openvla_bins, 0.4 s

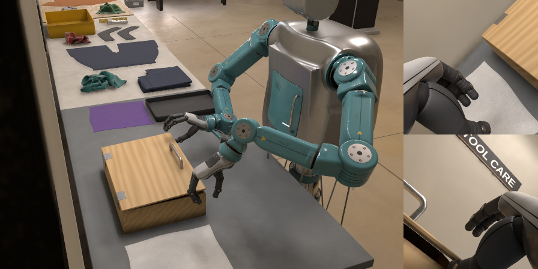R -109 0 1574, -83 56 -3, -45 -70 -56, 50, tips 16 15 125, 21 79 125, 5 80 125. L 14 170 1209, 0 87 49, 94 -16 29, 36, tips 15 -22 124, 21 -72 125, 4 -72 126. Base. Camera 1736, 0 -87 -48

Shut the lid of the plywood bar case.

131 130 130 128 128 128 128 127 128 127 128 128 128 128 128 128 128 128 128 128 128 128 95 128 128 128 128 128 128 128 128 128 128 128 128
